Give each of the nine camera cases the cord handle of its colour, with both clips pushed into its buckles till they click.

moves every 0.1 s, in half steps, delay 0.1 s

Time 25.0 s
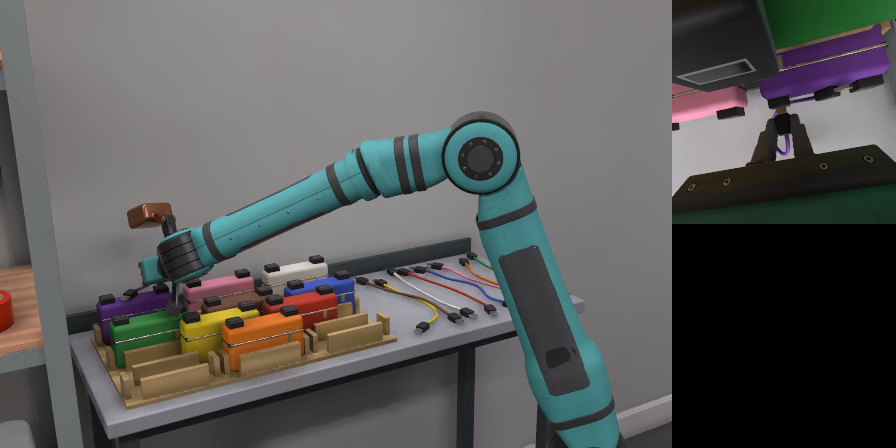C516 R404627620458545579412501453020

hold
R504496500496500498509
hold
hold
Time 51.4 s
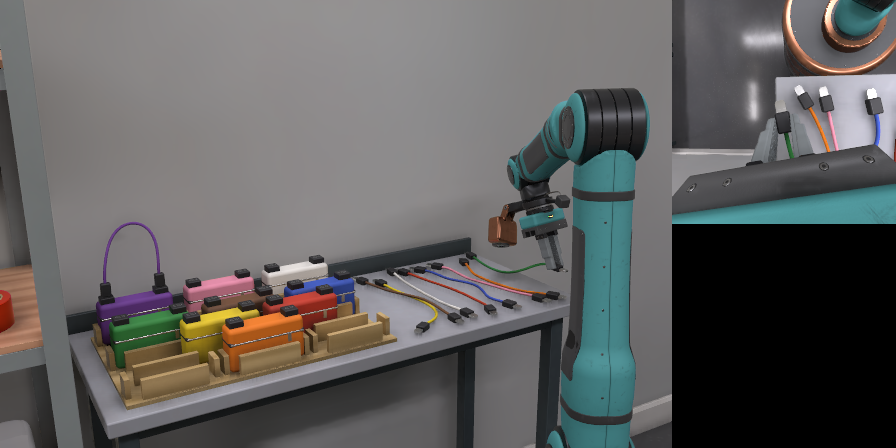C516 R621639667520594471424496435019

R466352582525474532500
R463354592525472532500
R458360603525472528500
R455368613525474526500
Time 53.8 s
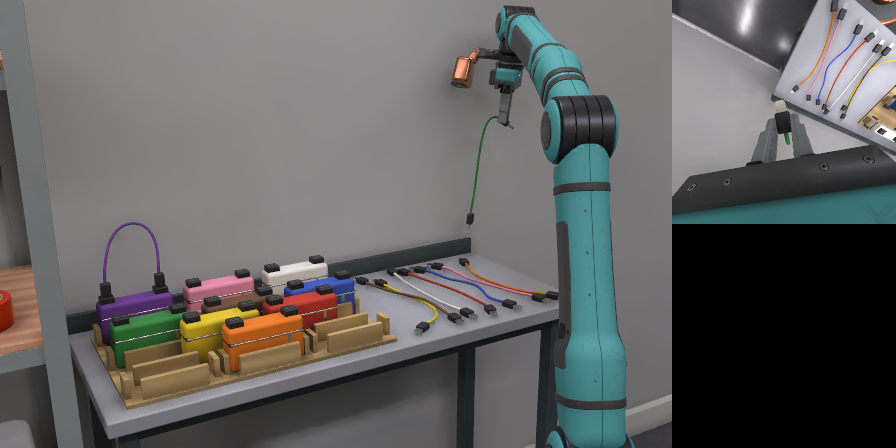C516 R601567719490599504462500407019

hold
R495478494500498500500
R489456489500496500500
R476424482500492500500
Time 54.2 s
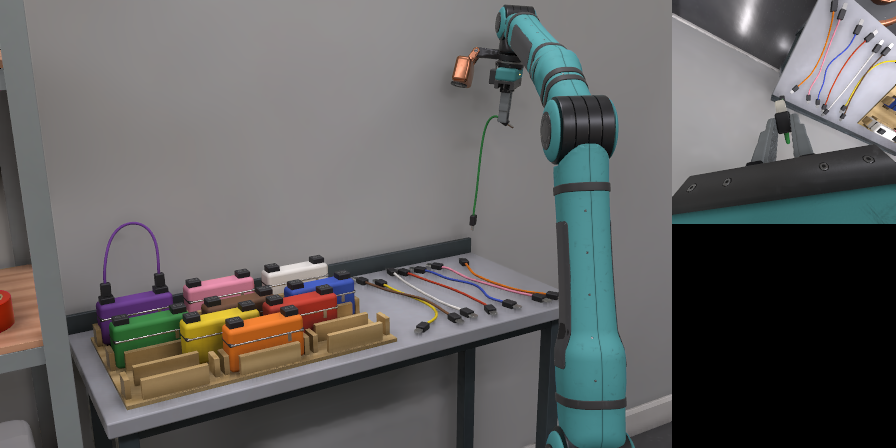C516 R600565719490599504463500407019

R465404473502488500500
R452404465502484500500
R439418456504480500500
R424444443502478500500
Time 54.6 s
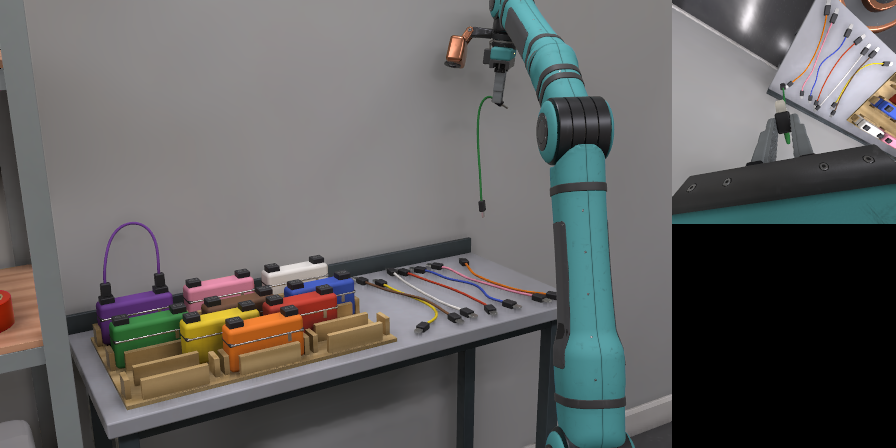C516 R593551715490599504470501405019

R411468433498478500500
R395486420498478500500
R384494411498478500500
R371498401498476500500
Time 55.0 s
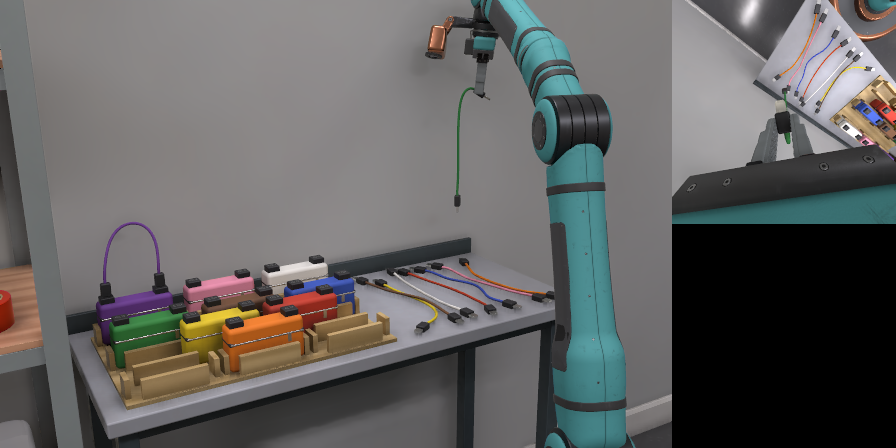C516 R578548704490600502482501402019

R362496393500476500500
R356496390500476500500
R352496390500478500500
R352496388500478500500
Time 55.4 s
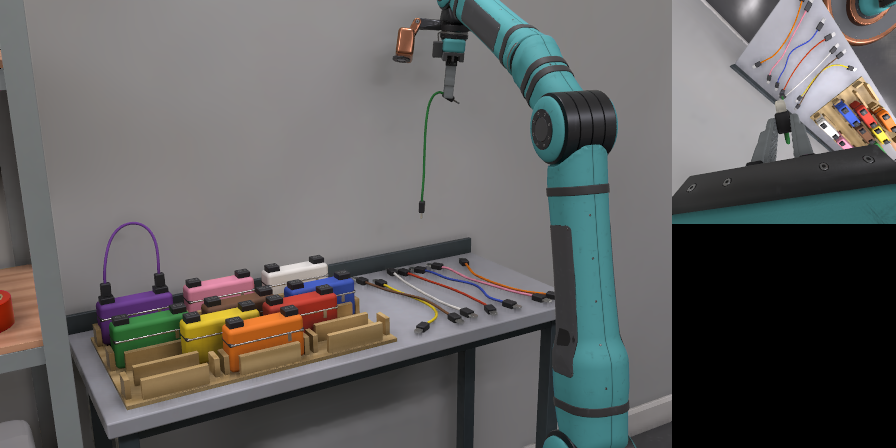C516 R556547687491600501495501400019

R352498390500478502500
R352498388500478502500
R350498389498478502500
R350498389498478502500
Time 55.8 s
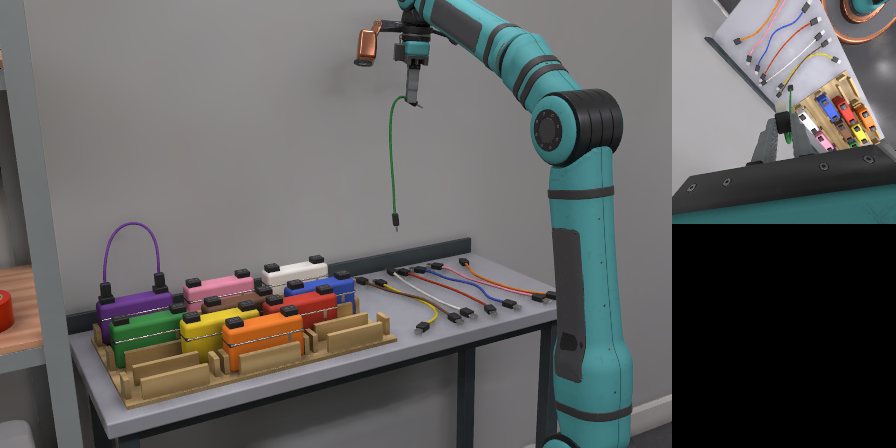C516 R533547671491600500506501400019

R350498389498476502500
R350498389500476502500
R348498389500476502500
R348498389500478502500
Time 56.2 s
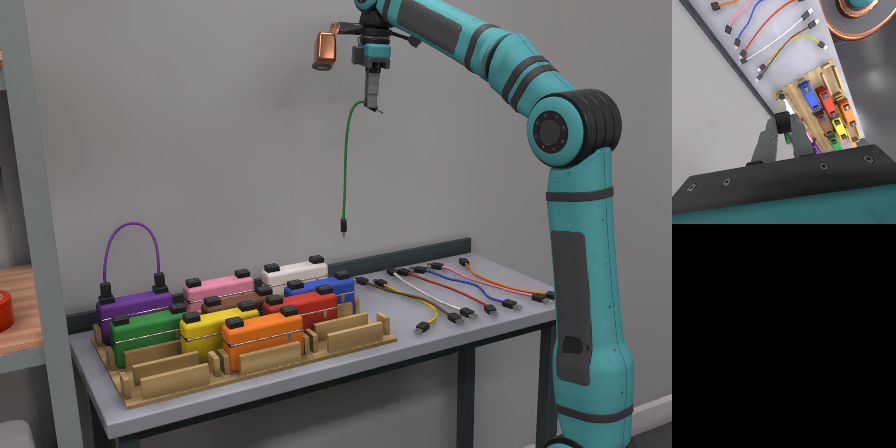C516 R510547654491600499519501402019

R348498389498478502500
R348498389498478502500
R348498389498478502500
R348498389498478502500
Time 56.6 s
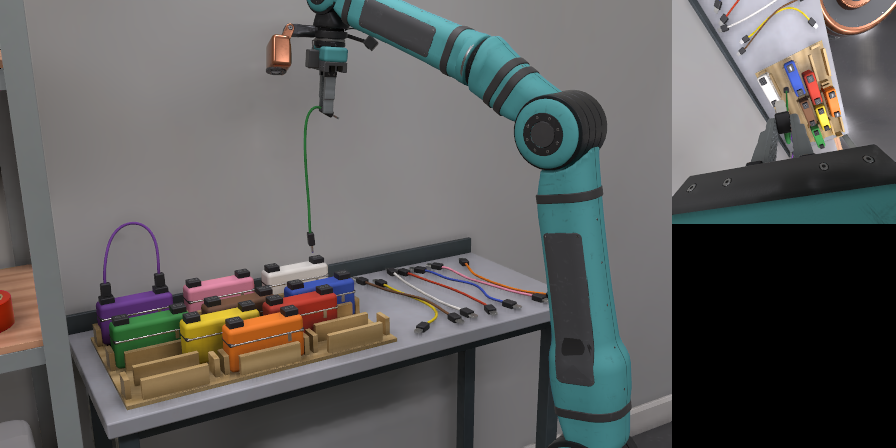C516 R486547637491600498531501405019

R346498389498478502500
R346498387498482502500
R348498387500484500500
R354498388
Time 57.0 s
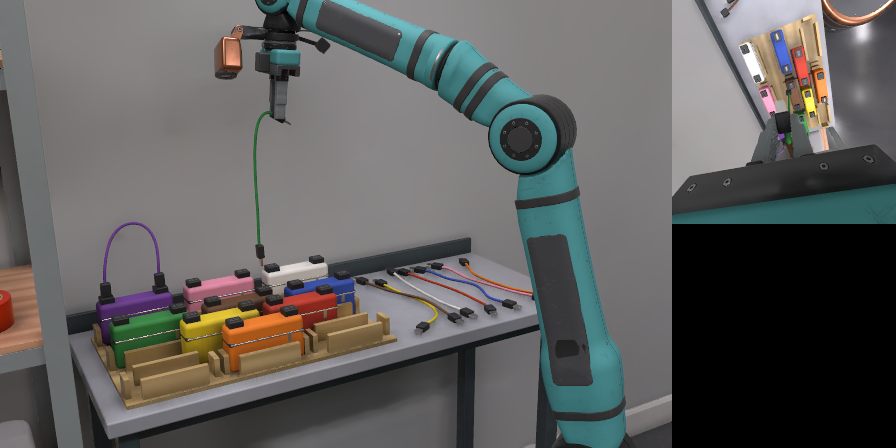C516 R463547619491600497541500409019

R362498393
R375500400498498502500
R386500409
R402506422
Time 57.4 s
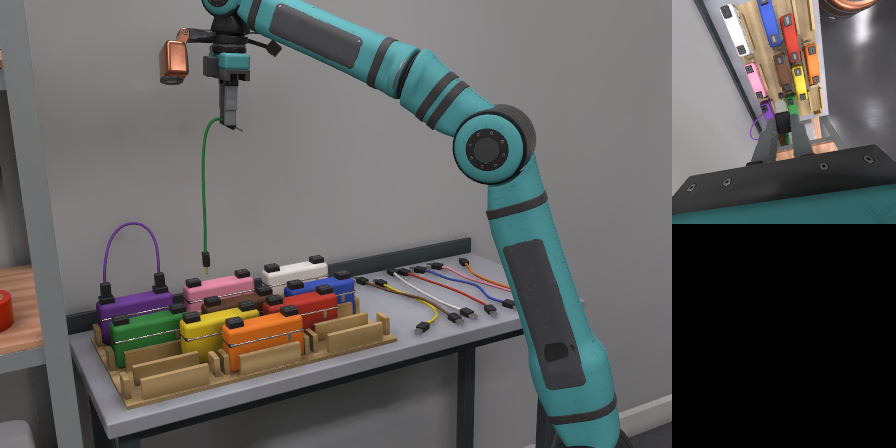C516 R442548603492600497543501410019

R417514432
R432526445
R447532455
R460534466
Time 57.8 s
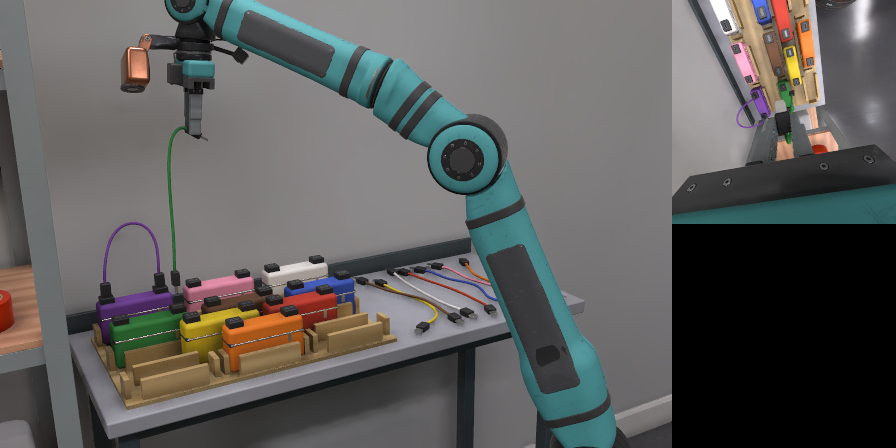C516 R430551594491600496543500410019

R473528477
R486516485
hold
hold
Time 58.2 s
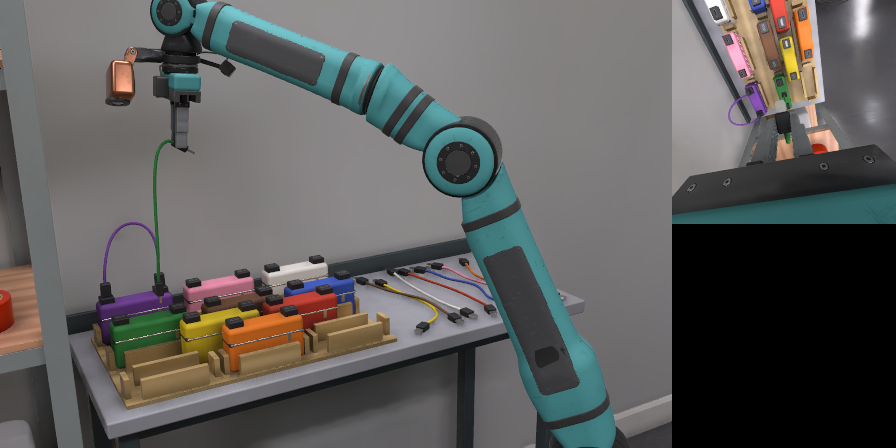C516 R426555591491600496543500410019

hold
hold
hold
hold
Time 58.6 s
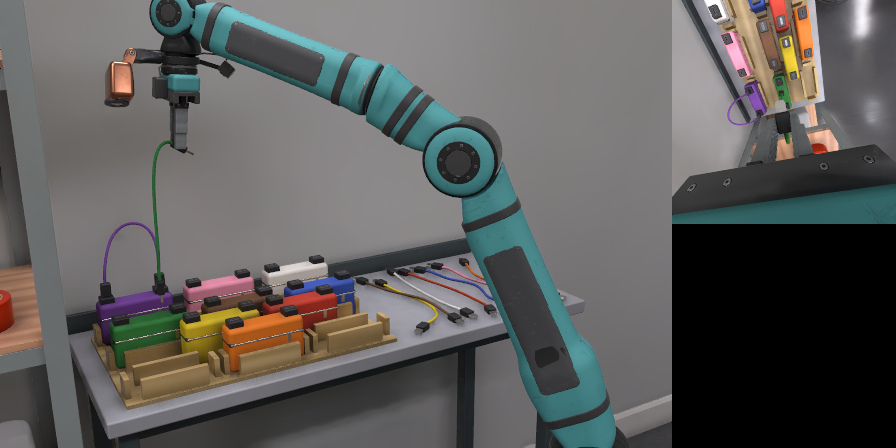C516 R426555590491600496543500410019

R506496501
R506496503
hold
hold
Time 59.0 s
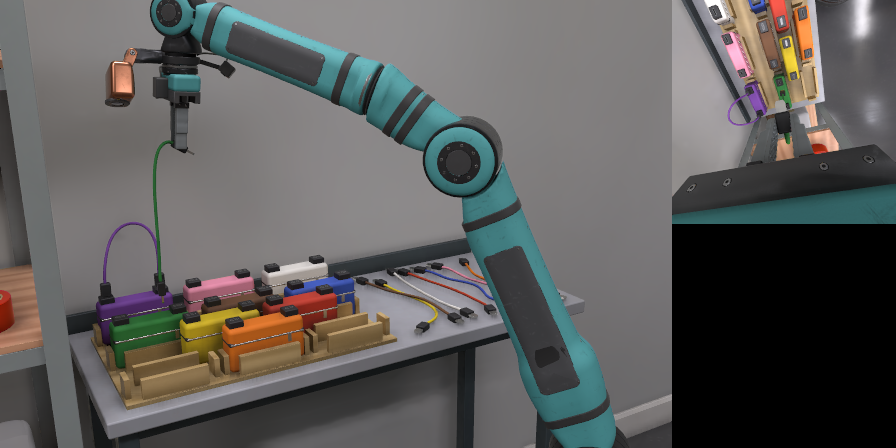C516 R426555591491600496543500410019

R504498500
hold
hold
hold
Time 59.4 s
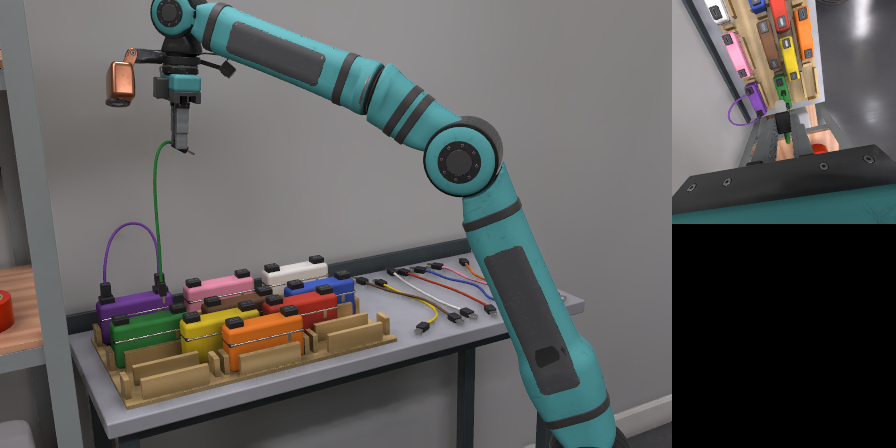C516 R426555591491600496543500410019

hold
hold
hold
hold
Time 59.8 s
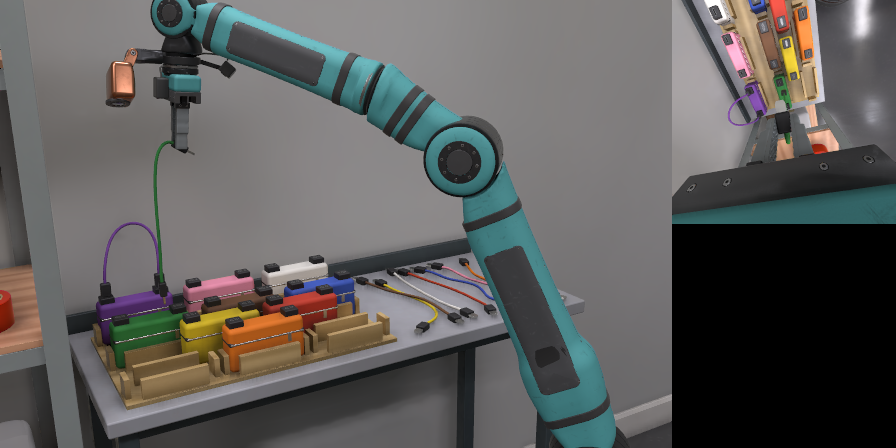C516 R426555591491600496543500410019

hold
hold
R502504502500494500500
R498516502500488500500
R486534499498484504500
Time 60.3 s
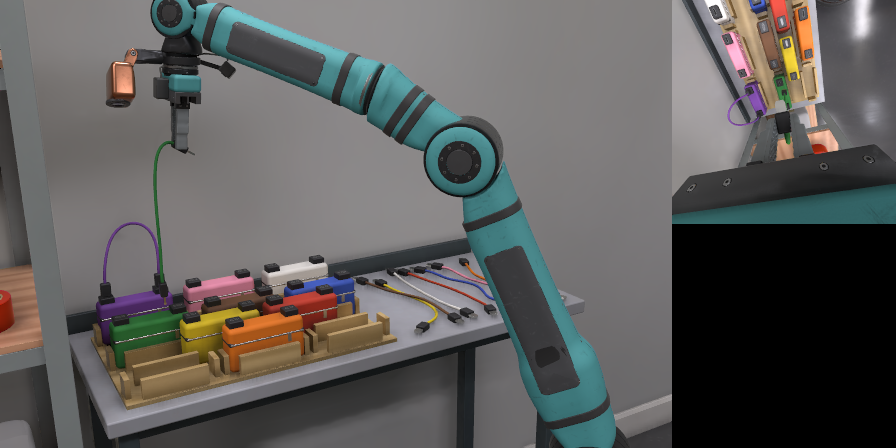C516 R426556591491600496545500411019

R471550495495484509500
R451570493491488515500
R435588493488498521500
R419600490487518529500
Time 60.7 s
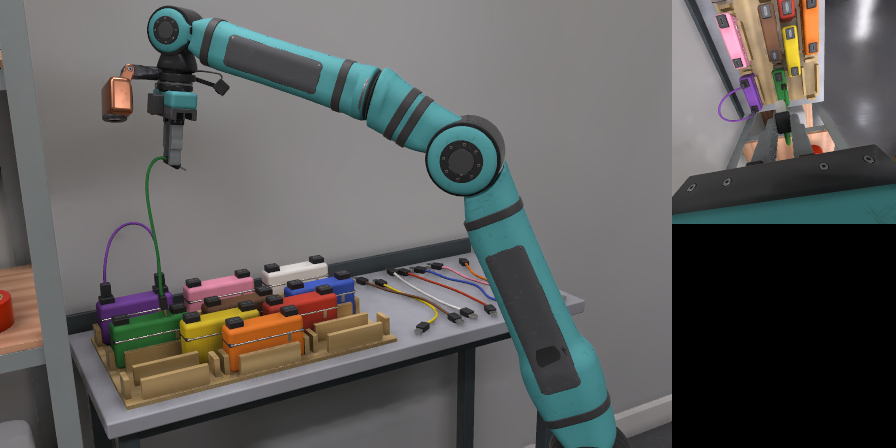C516 R419566590486599492551500414019

R410604489488542535500
R413600491490570537500
R421594496494592537500
R436582499497606534500
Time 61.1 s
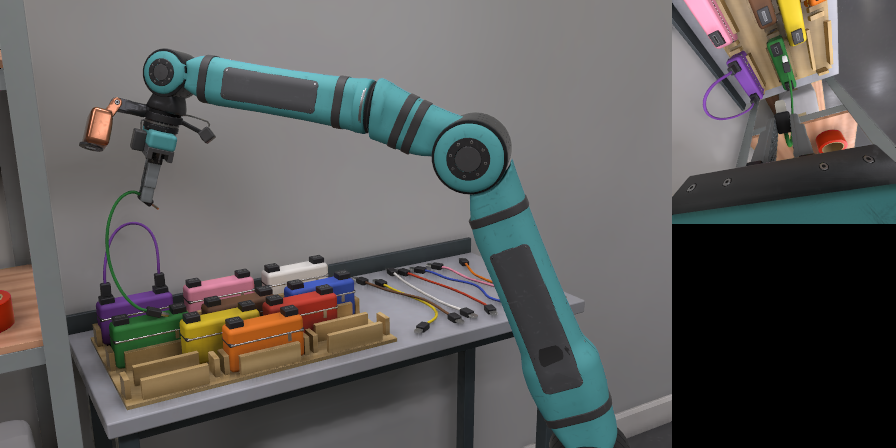C516 R405583589467594493523501403019

R449570497501610530500
R459562494505608528500
R467562491511604527500
R473564487515600529500
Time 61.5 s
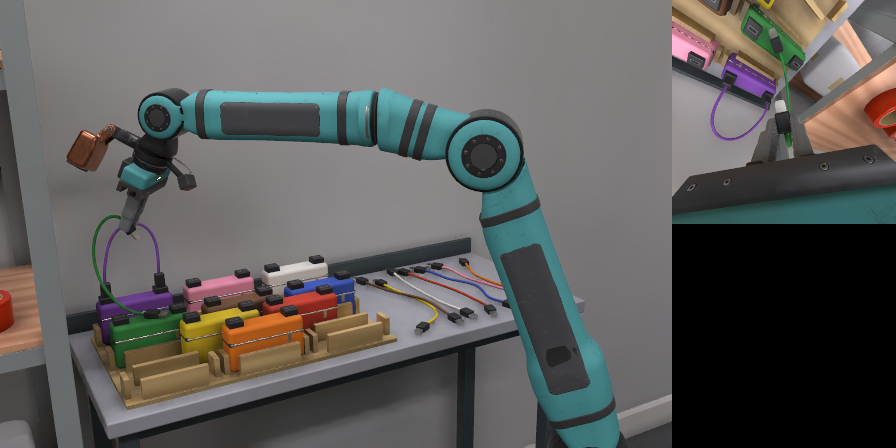C516 R398594588456588518465502406019

R476570482521592532500
R480578478528586535500
R483586474536576539500
R489590469544564540500
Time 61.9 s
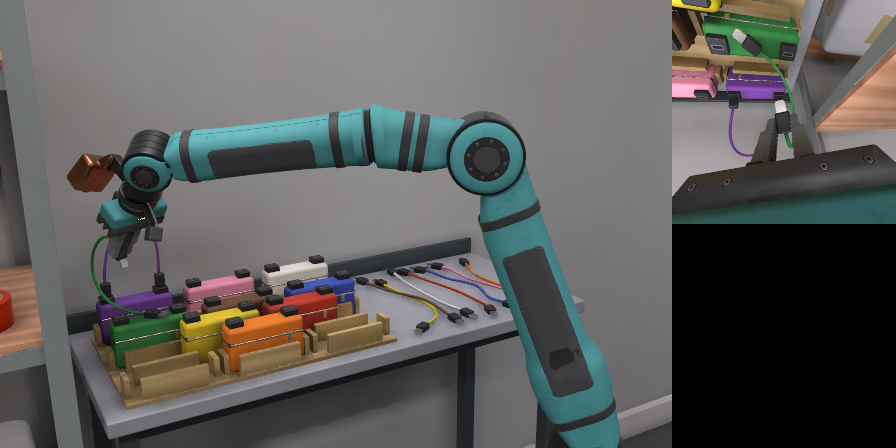C516 R394607586459576549426503433019

R495586468546548540500
R499574472544532534500
R504554476535518527500
R506536481524510518500
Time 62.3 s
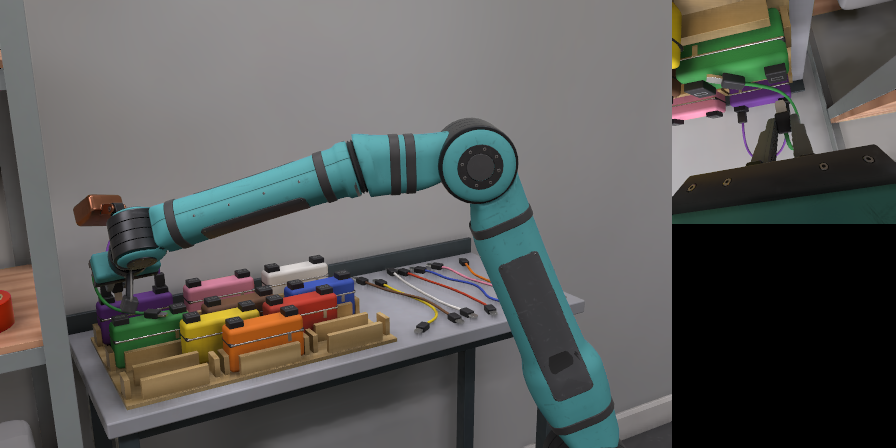C516 R393619581460554574412501452019

R507522487515504511500
hold
hold
hold
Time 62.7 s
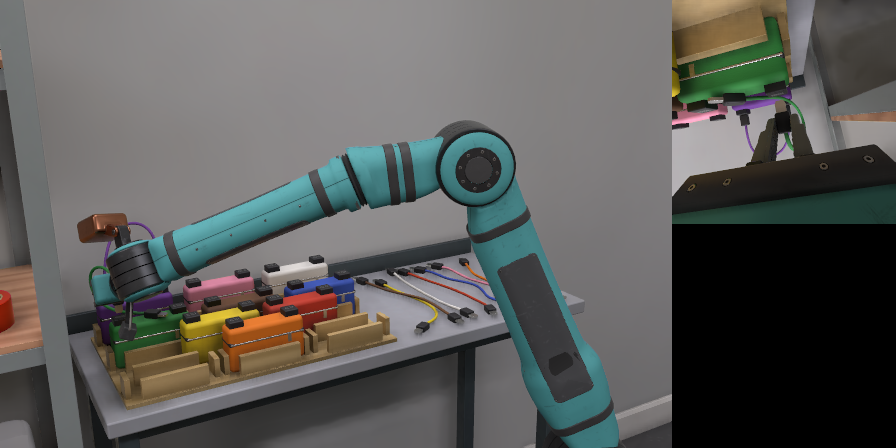C516 R394622580459547578412500453019

hold
R502504502
R502510502
R502516502
R504520502
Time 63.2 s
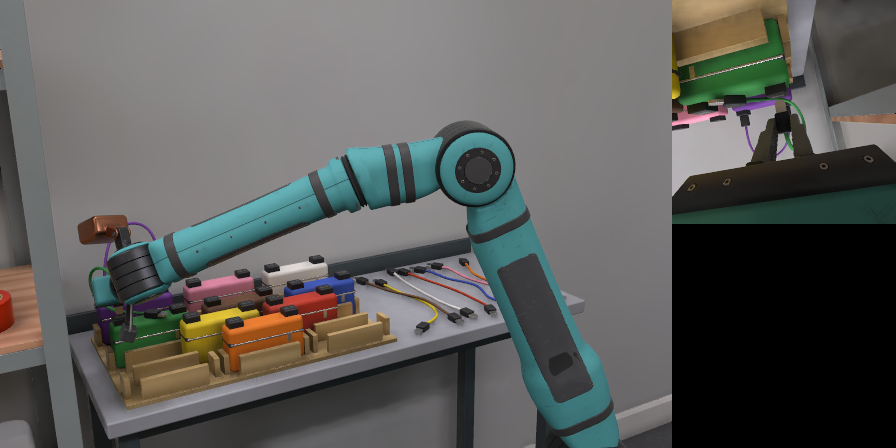C516 R394624580459547578412500453019

R504520500
R504520500
R502524500
R502528500
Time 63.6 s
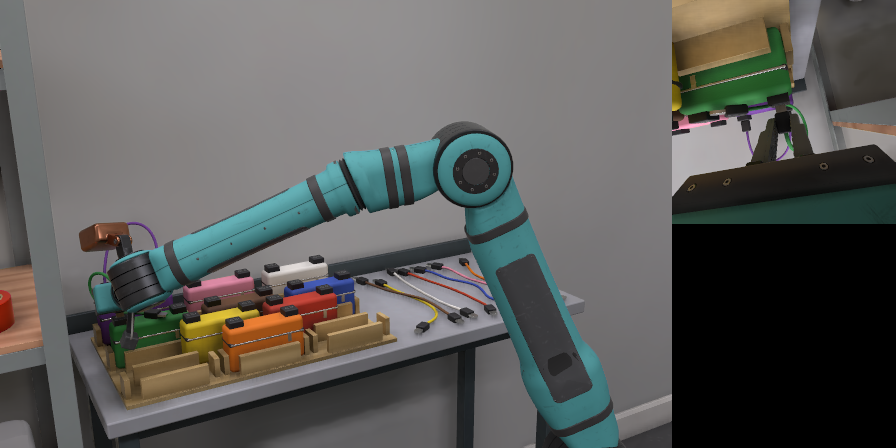C516 R394627580459547578412500453019

R502524500
hold
R502508502
R502500502
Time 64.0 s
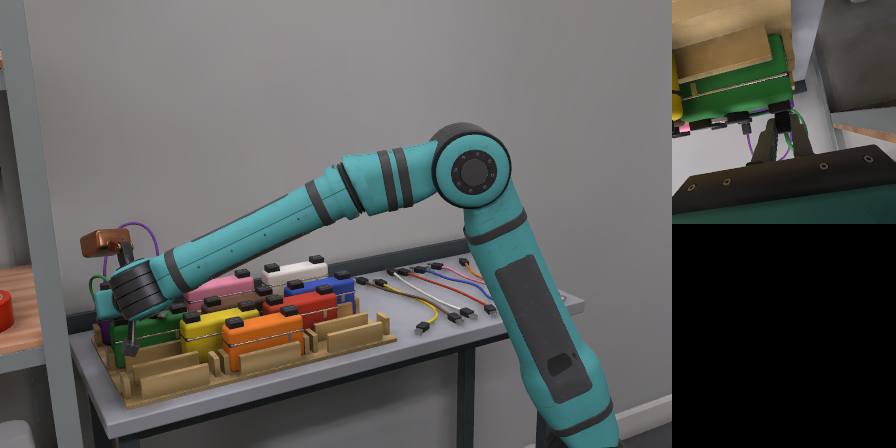C516 R394629580458545579412500453019

R502498502
hold
hold
hold
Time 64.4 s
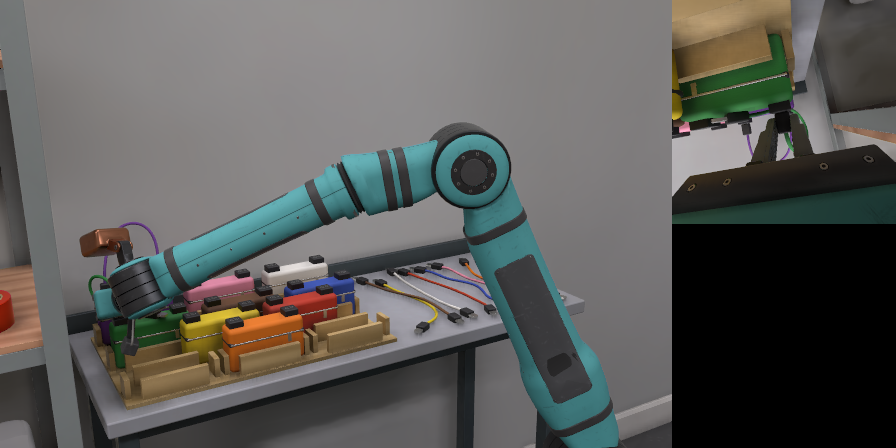C516 R394629580459547578412500453019

R504496500500500500500
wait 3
R502496500500500500511
hold
hold
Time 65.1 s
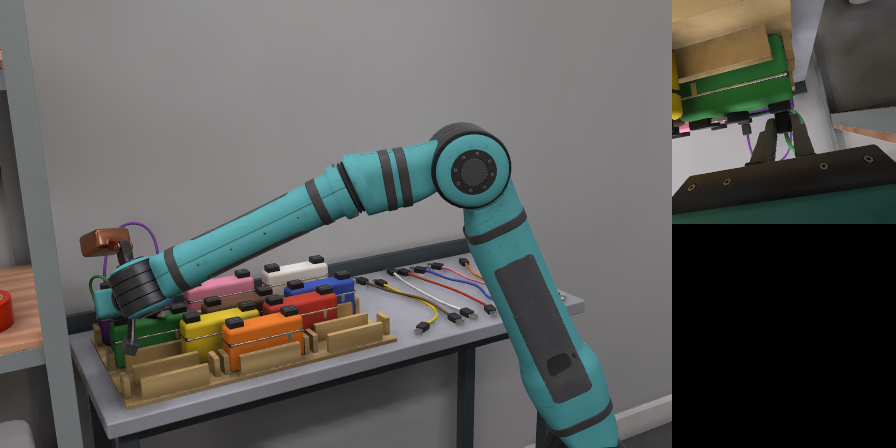C516 R394629580459546578412500453030

hold
R504494498
R507492493
R511484485498500498500
R516472476498500496500
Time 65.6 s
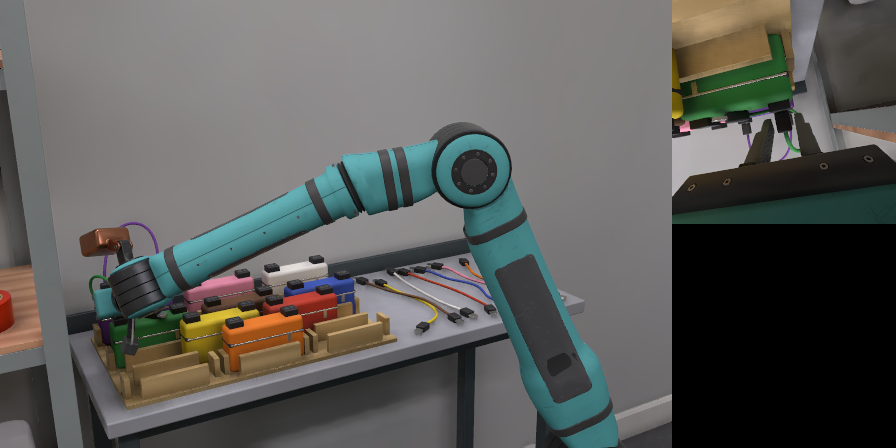C516 R394628579459547578412500453030

R519458472493498491500
R525450471486492481500
R528448479477486468500
R529450491465480455500
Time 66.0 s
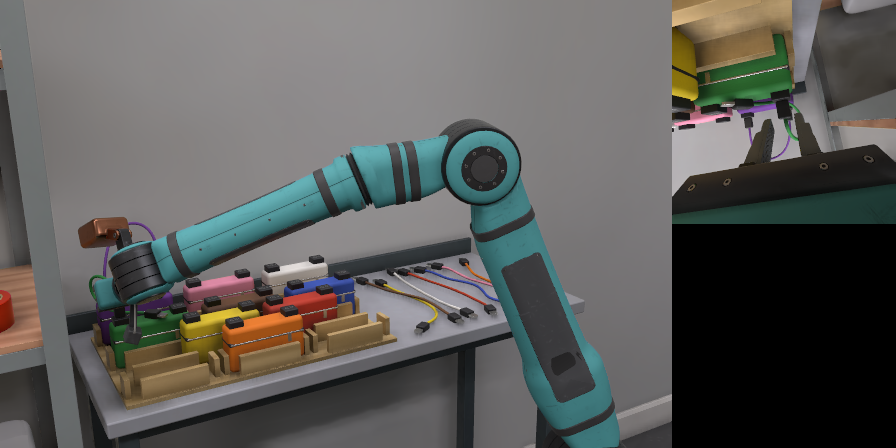C516 R397622575461555574413505451030

R529460505456472444500
R526476517445462435500
R523492530437454430500
R524508538431448431500
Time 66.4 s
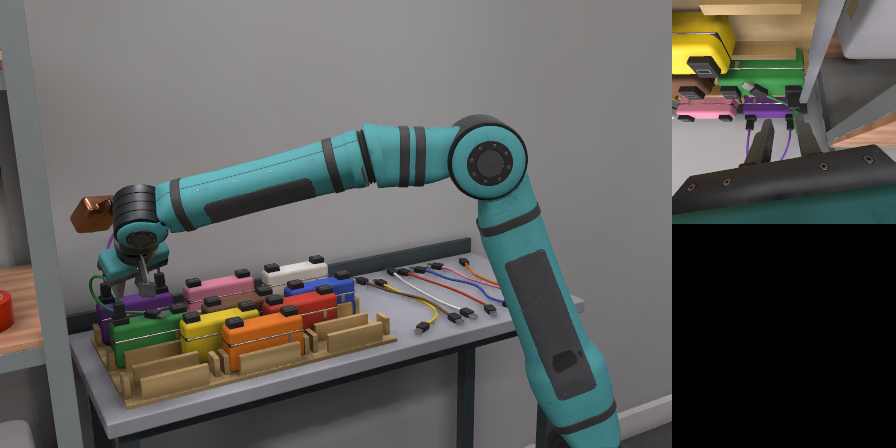C516 R402618577474582551426517434030

R522516540429446435500
R522520538434448444500
R520520534441454454500
R519520526452462465500
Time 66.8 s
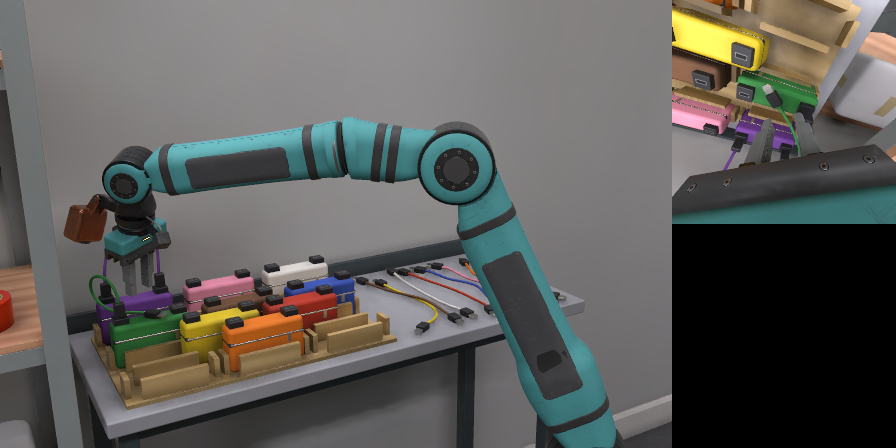C516 R404621583495599513453509412030

R514516521465472475500
R511510513
R507504505489492493500
hold
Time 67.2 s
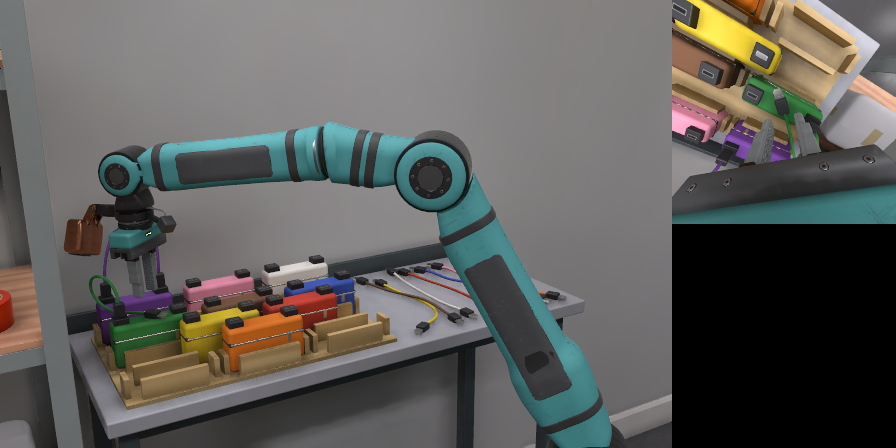C516 R406623586505600498464500407030

hold
hold
hold
R506504499497500488497
